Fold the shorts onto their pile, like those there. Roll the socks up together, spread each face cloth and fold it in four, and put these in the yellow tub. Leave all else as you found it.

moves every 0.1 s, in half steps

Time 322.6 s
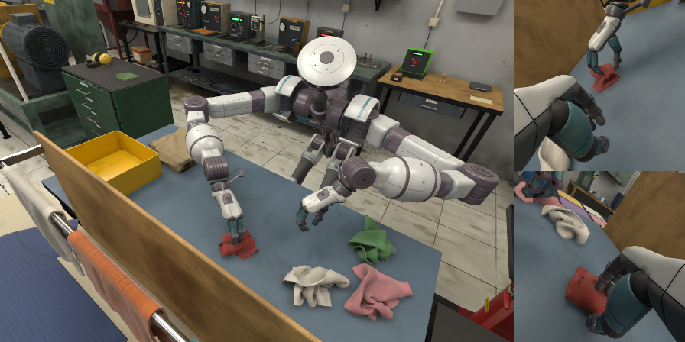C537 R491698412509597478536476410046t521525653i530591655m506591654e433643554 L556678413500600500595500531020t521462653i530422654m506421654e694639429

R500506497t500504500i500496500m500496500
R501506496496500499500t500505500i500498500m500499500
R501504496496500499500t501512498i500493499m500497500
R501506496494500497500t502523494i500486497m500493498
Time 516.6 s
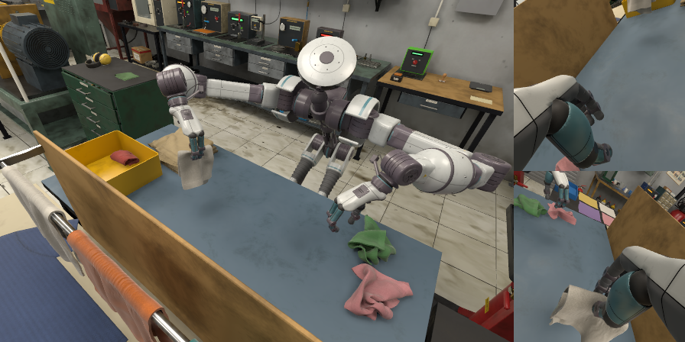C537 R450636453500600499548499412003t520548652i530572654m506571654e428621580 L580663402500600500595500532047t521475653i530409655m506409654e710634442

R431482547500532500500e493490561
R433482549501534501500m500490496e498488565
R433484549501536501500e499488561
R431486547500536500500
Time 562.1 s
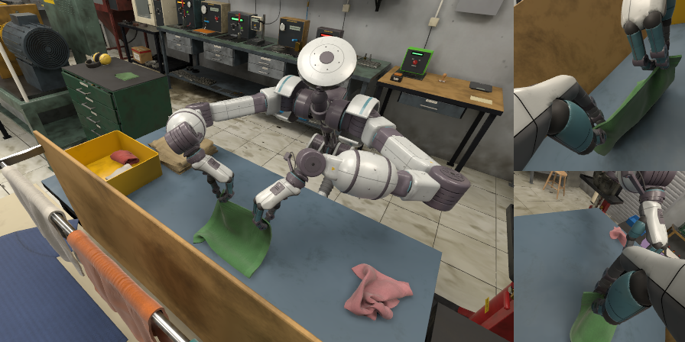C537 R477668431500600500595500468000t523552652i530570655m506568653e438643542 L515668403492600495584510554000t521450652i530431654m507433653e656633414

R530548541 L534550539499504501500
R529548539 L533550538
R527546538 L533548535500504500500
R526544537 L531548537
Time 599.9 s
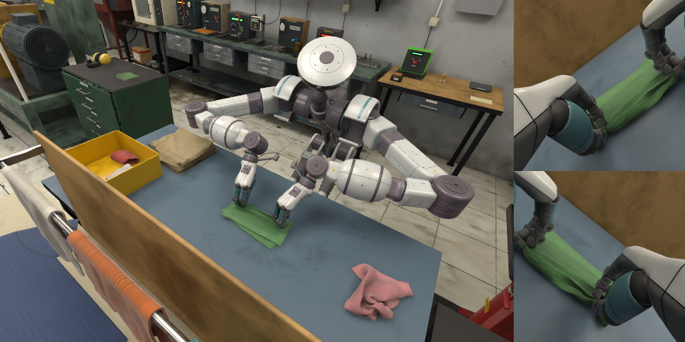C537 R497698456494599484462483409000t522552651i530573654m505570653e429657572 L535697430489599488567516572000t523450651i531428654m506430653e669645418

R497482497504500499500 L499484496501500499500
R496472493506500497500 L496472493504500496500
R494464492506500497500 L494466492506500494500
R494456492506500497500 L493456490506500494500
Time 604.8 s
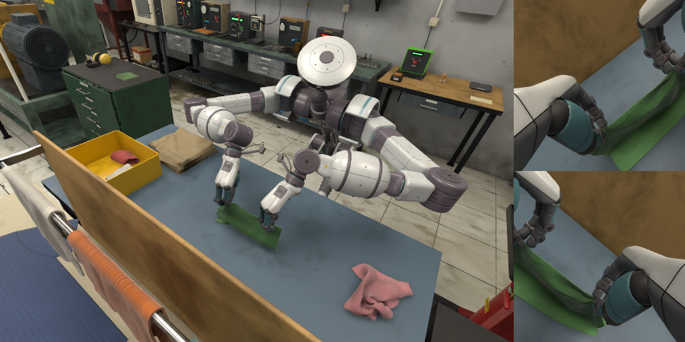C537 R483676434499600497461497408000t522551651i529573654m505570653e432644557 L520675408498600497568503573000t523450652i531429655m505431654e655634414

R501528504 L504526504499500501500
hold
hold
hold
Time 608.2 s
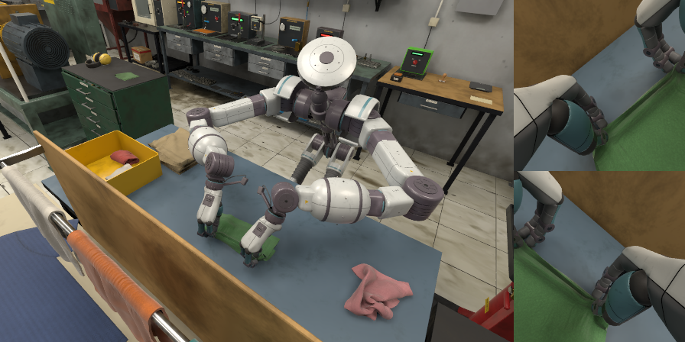C537 R470697414502600505461505408002t522549652i530572655m506571654e438652544 L507696389504600504568495573002t523452652i530429655m506430654e639642411

R497502494489500506500t499493502i499501500m500503501 L496500496490500510500t498505501i499499500m500497501
R497500494489500506500t499490501i500505500m500504500 L497500497492502509500t498508501i500496500m500495500
R499500496492500503500t499496501i500502500 L497498497493500507500t499504501i500499500m500499500
R500496497493500501500t500495500i500505500m500505500 L497496497496500504500t499507500i500495500m500496500
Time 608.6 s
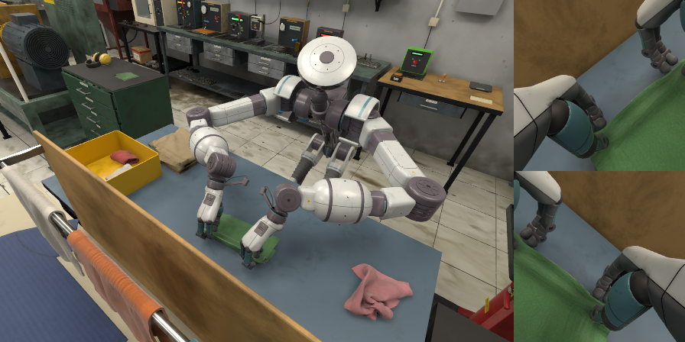C537 R470697413499600498461498408016t521539653i530576654m506576654e437653546 L506696388498600498568502573014t521459654i530426655m506425655e641644412

R499492499t500499500i500501500m500502500 L499492499t500504500i500499500m500499500
R500482500t500497500i500504500m500504500 L500482500t500504500i500496500m500496500e501484499
R501470501t500499500i500501500m500501500 L501468501t501500500i500499500m500499500
R503462503t500496500i500504500m500504500 L503462503t500503500i500495500m500496500
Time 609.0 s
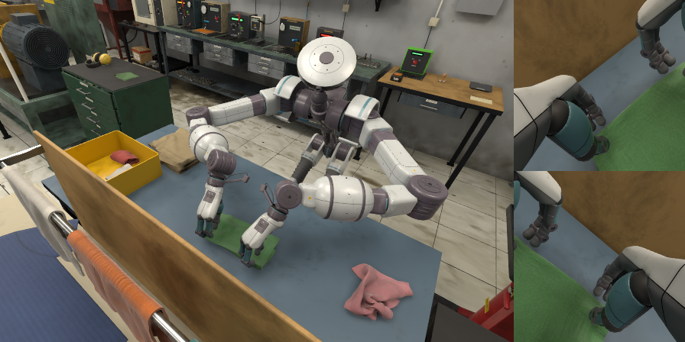C537 R470693413499600497461497408022t521537653i530579654m506580654e437652546 L506692388498600498568503573021t521463653i530422655m506422655e642641412

R501464504t500498500i500501500m500501500e499476499 L504466504t500501500i500498500m500499500
R503474508t500496500i500504500m500504500 L506476508t500504500i500496500m500496500
R504484513t500493500i500507500m500506500 L507486513500498500500t500506500i500494500m500493500
R510494521500498500500i500507500m500507500 L513494524t500508500i500492500m500492500
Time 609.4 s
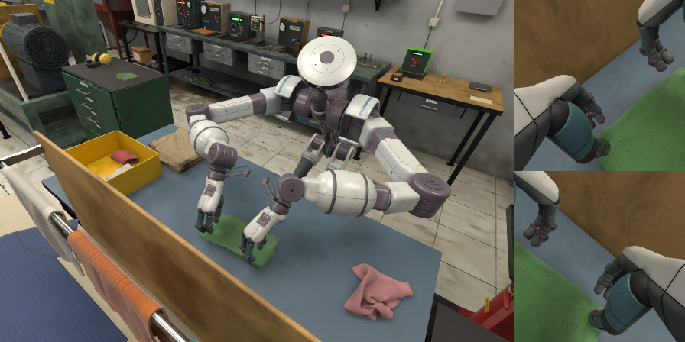C537 R470688415499600497461497408035t521531653i530585654m506585654e436649547 L508687390498600498568503573032t521468653i530416655m506415655e643639412

R516494530t501500500i500501500m500500501 L519494535499496501500t501500500i500499500m501500500
R522494541499496501500t500499500i500501500m500501500 L526496548499494501500t500501500i500499500m500499500
R524494549499496501500t500498500i500502500m500502500 L533496558499494501500t500502500i500498500m500497500
R529496556497494500500e483498543 L536496566497492500500t500504500m500496500e530494504
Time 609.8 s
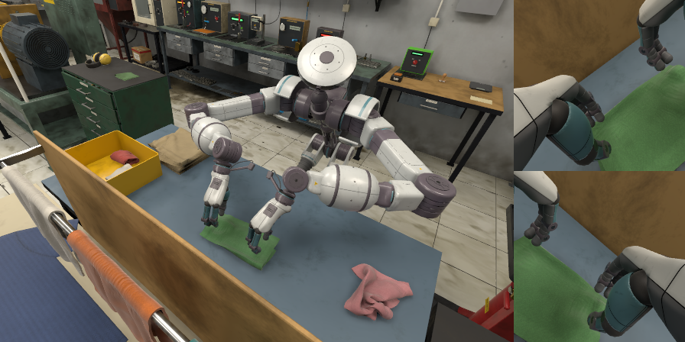C537 R475687423498600496463495407039t521529653i530588654m506588654e434649553 L513686400496600497565505576038t521471653i530413655m506412655e648640412

R530498561497494500500t500499500i500501500m500501500 L539498572497492500500t500501500i500499500m500500499e527492504
R529496559497494500500t500498500i500501500m500501500 L537498570499492501500t500502500i500499500m500499500e527494504
R526498554499494501500 L534500565499492501500e518500504
R522500541 L527500549500494500500e511500503
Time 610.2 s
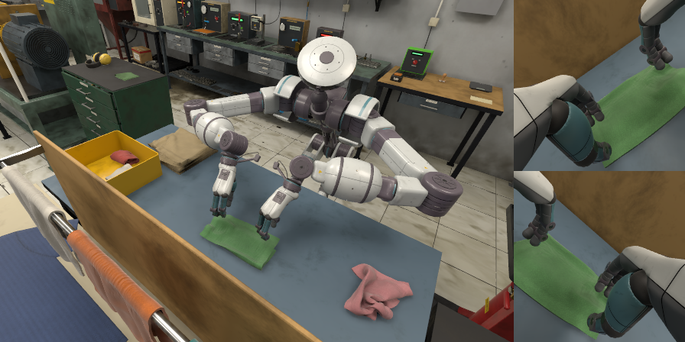C537 R480686434497600493467492406042t521527653i530589655m506589655e431649562 L521686413495600494560508579042t521473653i530411655m506411655e653639413

R514502528500496500500 L519500535500496500500e507498501
R506502514 L509502517
R501500504
hold
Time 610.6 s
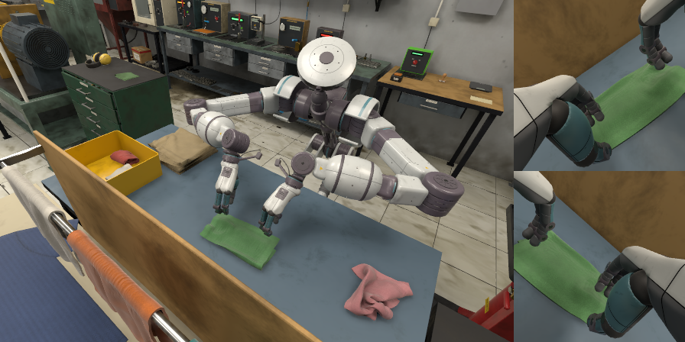C537 R482686437498600493468492405043t521527653i530589655m506589655e430649565 L522686416495600494559508580042t521473653i530411655m506411655e654639413

hold
hold
R499510499 L500508497
R499520499t501501500i500499500m500499500 L499518496t500499500i500501500m500501500
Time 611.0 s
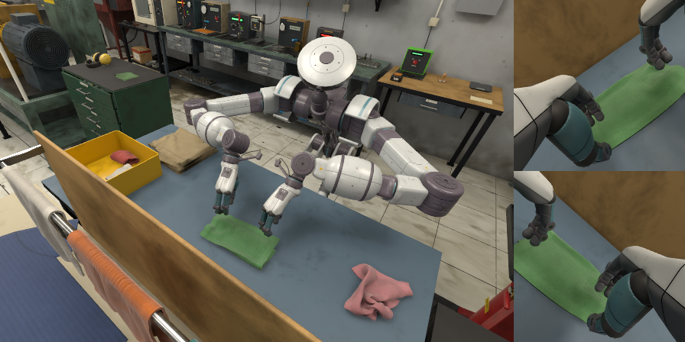C537 R482687437498600493468493405043t521527653i530589655m506589655e430650564 L522687416495600494559508580042t521473653i530411655m506411655e654639413

R497534497 L496530493
R497538494499500501500t500502500 L494534492499500501500t500498500
R499540496t500503500i500499500m500499500 L496536493m500501500
R500534497t500501500 L499532496
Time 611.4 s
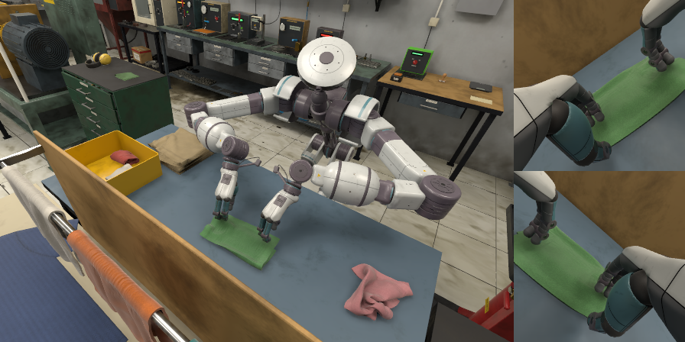C537 R481694436497600493469492405039t521529653i530588654m506588654e430654565 L521693415495600494559508580040t521472653i530412655m506412655e654642413

R500530500 L501528499
R500526500i500499500e500508506 L500524500
R500520500 L500520500
R499514499 L500514500
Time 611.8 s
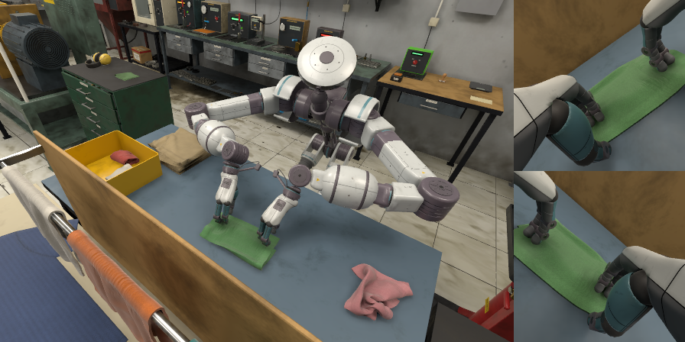C537 R481699436497600492469492405039t521529653i530587654m506588654e431656565 L521698414495600494559508580039t521471653i530412655m506412655e654645414

R500510500 L500510500
R499508501
L499508499
Lt501501500
hold
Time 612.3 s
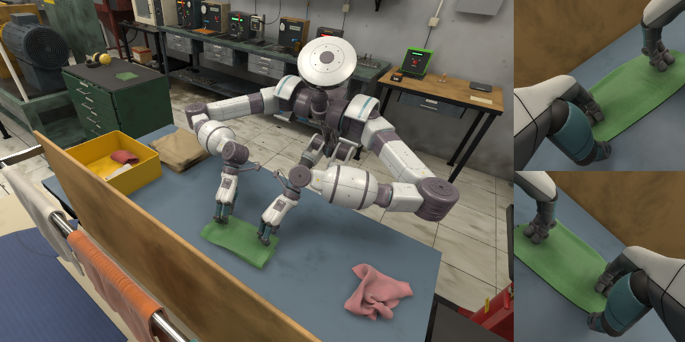C537 R481699436497600492469491405038t521529653i530587654m506588654e431656566 L521698414495600494559508580038t521471653i530412655m506412655e654645414

hold
R499508501499500499500t500501500 L501510501494500503500t501500500i500501500
R500510503497500500500t500507499i500496500m500498500 L503510503492500506500t501495499i500504499m500502499
R501510504t501515497i500491498m500496499 L504512504493500504500t501487498i500509498m500505499
R501508504t502523494i500485496m500492498 L503512503t502484497i500510498m500505499
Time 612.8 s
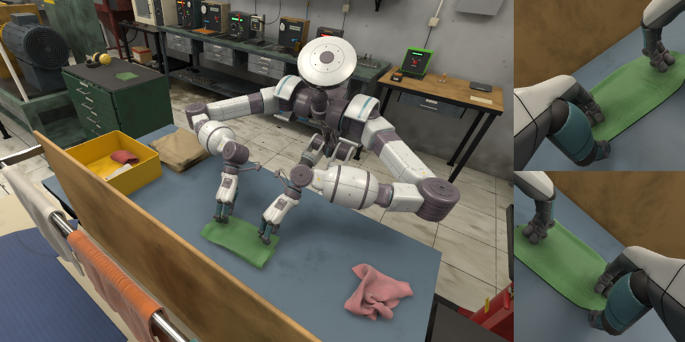C537 R481699437497599490469489406033t521533653i530586655m506587654e431657567 L522698415492599491559512580035t521469652i530415654m506413654e655646414

R500508503t502523493i500483496m500491498 L501512501t502479495i500513497m500507498
R499508504t501516495i500487497m500493499 L501508501497500500500t502479493i500513496m500508497
R500506506500502500500m500495499 L503504503496500501500t501485495i500511497m500508498e506496500
R501506507t501506499m500496500 L504502504t501492498m500506500
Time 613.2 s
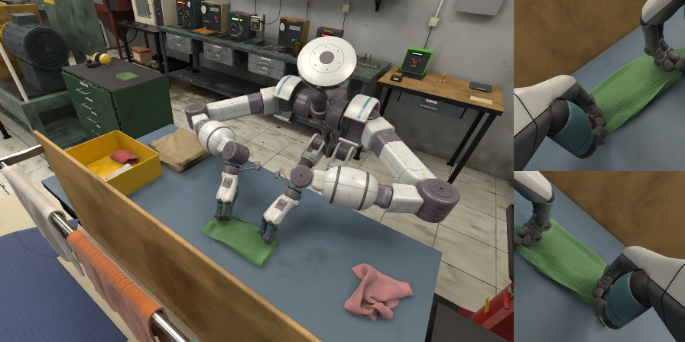C537 R482700437496599489468489406001t523554648i530573652m506577652e430657567 L522699416492599489559514579000t523445646i530430651m506423651e656646414

R501508507500500500500t500504499i499493498 L504502504t501496499
R500508506t500502500i500495499m500497501 L504504504499500501500t500496499i499505499m500504499
R500506506500500500500t500500501i500497500 L503504503t500498500i499504500m500504500
R501506507i500497500 L504504504499500501500
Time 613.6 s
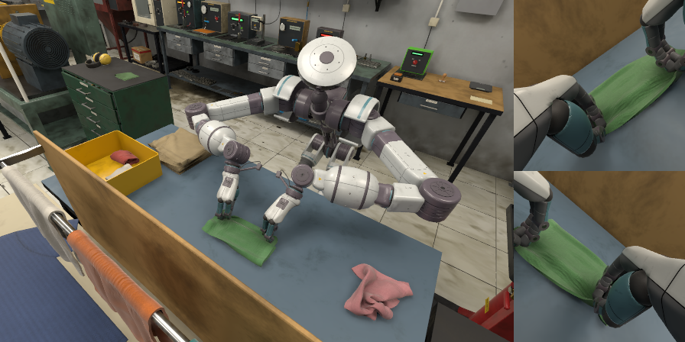C537 R482700438496599489468488406000t523555648i530569652m506573652e430657568 L523699417490599488559516579000t523445648i529431651m506426652e657646414

R501508507497500500500t500501500i500497500m500498500 L504504504497498503500t500498500
R501508507t500500501 L504504504t500499501i500503500m500503500
Rt500498501i500498500m500499501 L503504503499500501500t500502501i500501500m500502500
Rt499497501i500499500m500500501 Lt499504502i500500501
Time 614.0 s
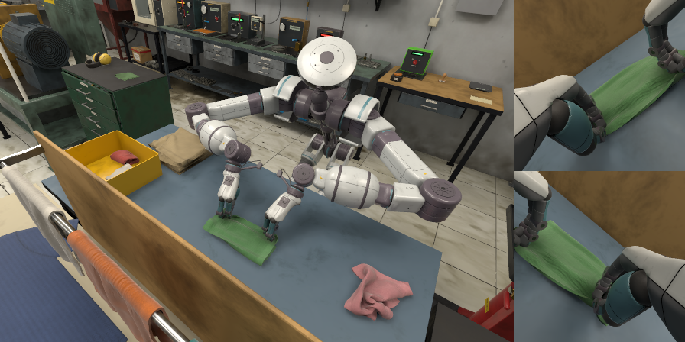C537 R482700440496599487468486406000t523554649i530570653m506572652e430658570 L524699417489598486558518579000t523446649i529431653m506427653e657647415

Rt499495502i500500501 Lt499505502m500501500
Rt500497501 Lt499504502
Rt501505499i500495499m500497500 Lt500497499i500505498m500503499
Rt502514495i499490496m500494499 Lt501489496i500510496m500506498
Rt502518493i499487495m500493498 Lt502484494i500513495m501508497
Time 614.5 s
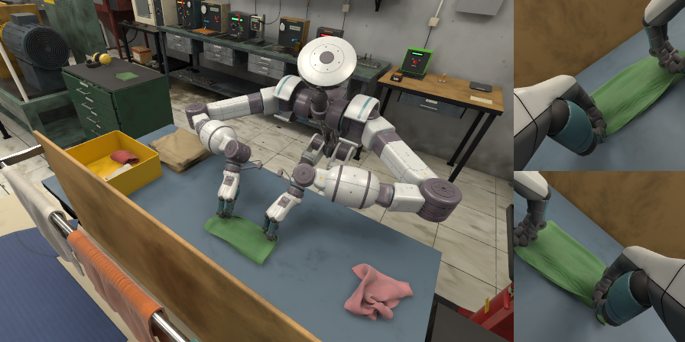C537 R482700440496599487468486406000t523555649i530567653m506570652e430658570 L524699418489598486559518579000t523446649i529433652m506429653e658647415

Rt502517493i499487495m500494498 Lt502484493i500512495
L499506499t502483493i500513495m501507497
Rt503516493i500486494m500496499 Lm500508497
Rt504517493i500485494
Lt502483493i499514494
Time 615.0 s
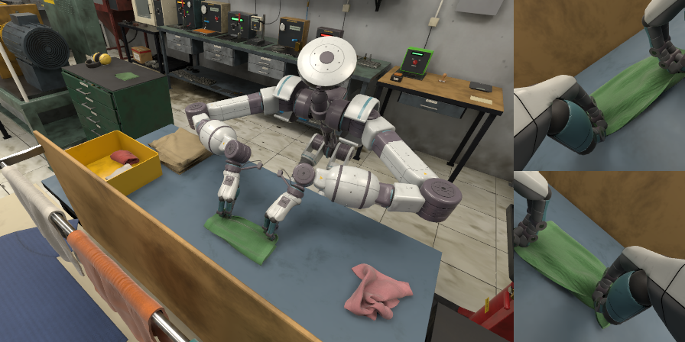C537 R483700440496599487468486406000t521557649i529568653m506565651e430658570 L524699418489598486559518579000t523445650i530433653m506430653e658647415

hold
Ri500484494m501496499 Lt502482493m501508497
hold
R499504499t504518492i500484493 L499504496t502482492
R499496496i499484493 L497496494m500509497
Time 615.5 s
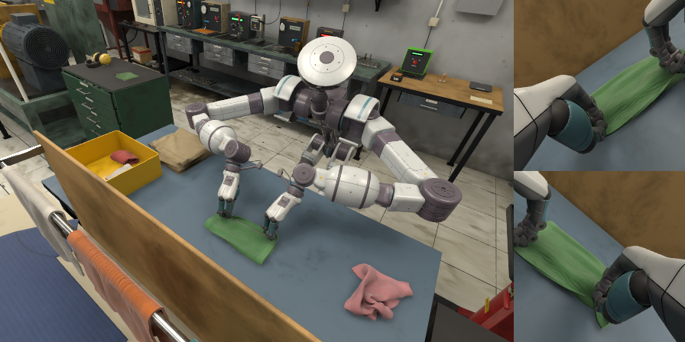C537 R482700440496599487468486406000t521557650i530568654m507565652e430658570 L524699418489598486559518579000t523445650i530433653m506430654e657647415

R497484492 L496484490i499515494
R493472487e499480490 L493470487
R491462486m500497499e500472486 L493462485t502481492
R491456483 L491456483
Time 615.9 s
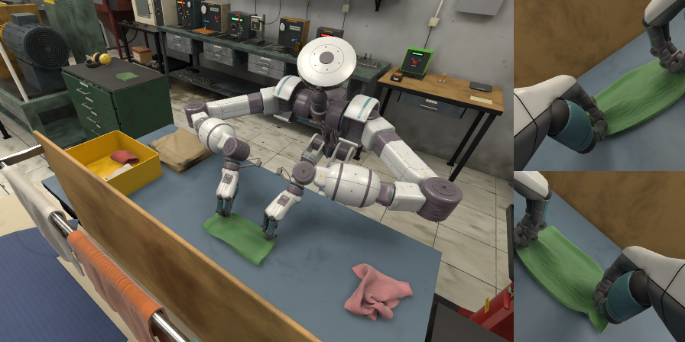C537 R481696438496599487468487406000t520557650i528568654m507564652e430655568 L523695416489598486559518579000t523445650i531433653m506432654e657645414

R490456482i501483493 L491456480i498516494
R490462482 L490462482m501508496e494478497
R490472485 L491472483
R493480487 L493480487t502480491i499517492
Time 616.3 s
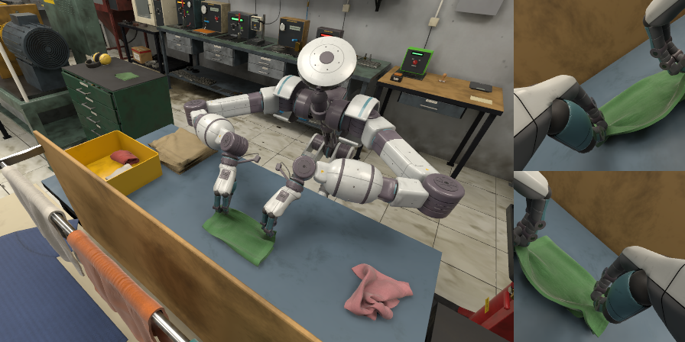C537 R480688434496599488468487406000t522557650i531567654m506563652e430651565 L521687412489598486559518579000t522445650i530433654m506432654e656641414

R497486492t503518492m500497498 L497488492m500509496
L499494496
Li499516493
hold
Rt503518492 Li498516493
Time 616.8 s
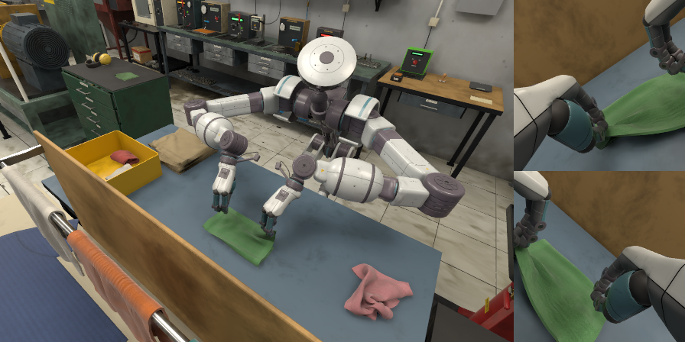C537 R479685433496599487468487406000t522557650i532567654m506563652e430651564 L520685411489598486559518579000t522445650i531434654m505433654e656640414

hold
R503502503500502500500t502512495i498487495m500499500
R506502508500504500500t500499500i499496499m500503502
R511504514500506500500t499487503i500505501m499509503
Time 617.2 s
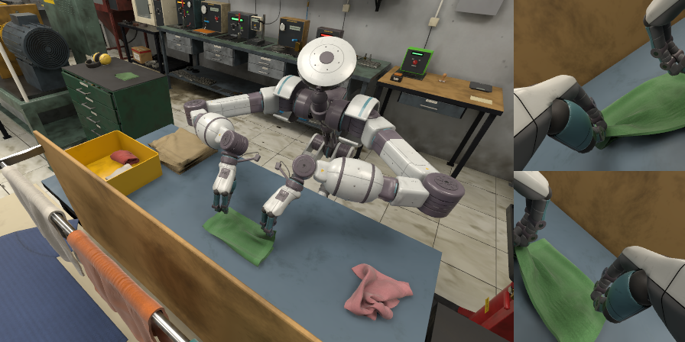C537 R480686434496599487467487406000t522556650i531568654m506564652e430651565 L520685411489598486559518579000t522445650i529433654m505433654e656640414

R514504517500508500500i500504501m499506502
R516506518503510500500t500488502i500506501m500507501
R517508517503510500500t500495501i499502500m500502500
R517510517503508500500t500495500i499504500m500504500
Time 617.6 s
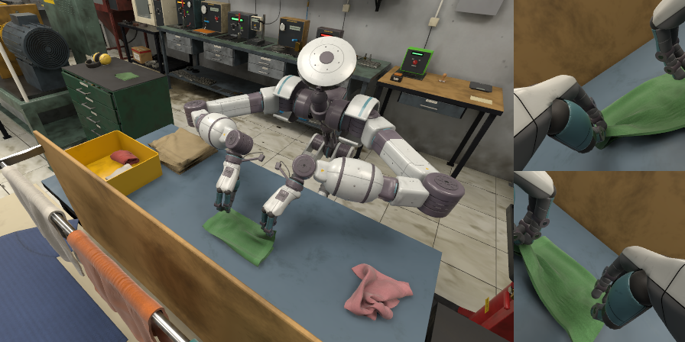C537 R482687437495599488461487409010t521543653i531573655m506573654e430652564 L520685411489598486559518579000t522445650i529433654m505433654e656640414

R516512518501508499500t500498500i499501500m500501500e501500499
R513512515501508499500t500496500i499504500m500504500
R511514514500508500500t501499500i499501499m500502500
R511516511501506501500t501496500i500504499m500505500
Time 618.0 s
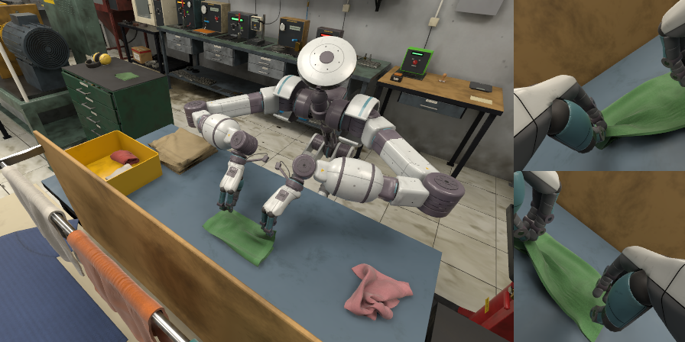C537 R485689440495599489456488411017t521539653i530576655m505576654e431652564 L520685411489598486559518579000t522445650i529433654m505433654e656640414

R507518510501504501500t500499500i500501500m500502500
R507518507t500496500i500504500m500504500
R504518504501502499500t500498500i500502500m500502500
R503516503t500495500i500505500m500505500
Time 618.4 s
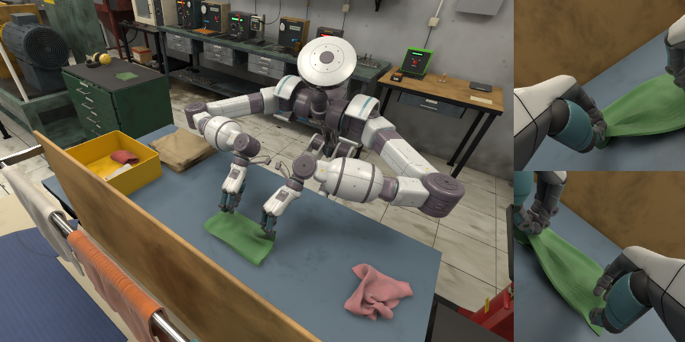C537 R487693442495599490454488412024t521536653i530580654m505580654e431654564 L520685411489598486559518579000t522445650i529433654m505433654e656640414

R500518500t500493500i500507500m500507500
R500522500t500492500i500508500m500508500
R500524500t500499500i500501500m500501500
R500524500t500498500i500501500m500501500e500506503
